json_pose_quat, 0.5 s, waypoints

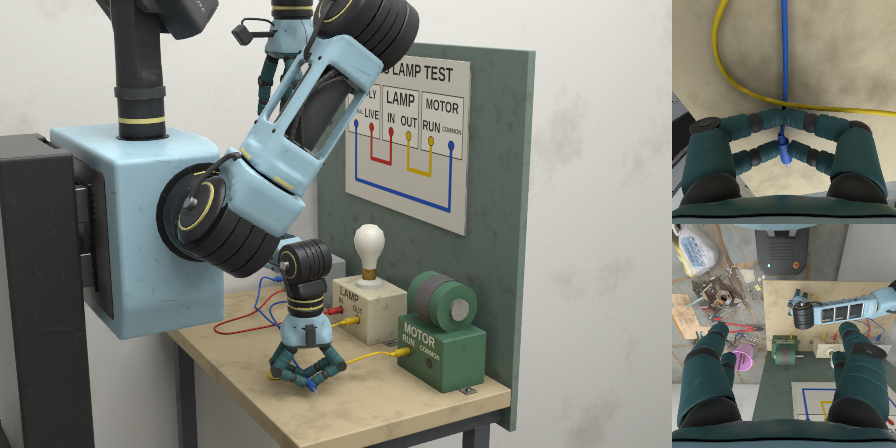R 285 15 477, 0 0 -100, 0 100 0, 112, tips 19 -66 131, 19 66 131, -19 66 131, -19 -66 131. L 335 76 7, 0 0 -100, 95 -30 0, 0, tips 19 4 109, 19 -7 109, -19 -11 107, -19 11 107. Base. Camera -307 -1123 635, 49 84 -25, 86 -50 0
{"right": {"position": [0.285, 0.015, 0.477], "rotation": [0.001, 0.000, -1.000, 0.001], "gripper": 0.112, "thumb": [0.019, -0.066, 0.131], "index": [0.019, 0.066, 0.131], "middle": [-0.019, 0.066, 0.131], "ring": [-0.019, -0.066, 0.131]}, "left": {"position": [0.335, 0.076, 0.007], "rotation": [0.002, 0.808, 0.590, 0.001], "gripper": 0.000, "thumb": [0.019, 0.004, 0.109], "index": [0.019, -0.007, 0.109], "middle": [-0.019, -0.011, 0.107], "ring": [-0.019, 0.011, 0.107]}, "base": [0.000, 0.000, 0.000]}

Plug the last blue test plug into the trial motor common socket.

{"right": {"position": [0.285, 0.014, 0.477]}, "left": {"position": [0.335, 0.076, 0.028], "rotation": [0.001, 0.808, 0.589, 0.001], "thumb": [0.019, -0.009, 0.097], "index": [0.019, 0.013, 0.090], "middle": [-0.019, 0.006, 0.093], "ring": [-0.019, -0.005, 0.093]}}
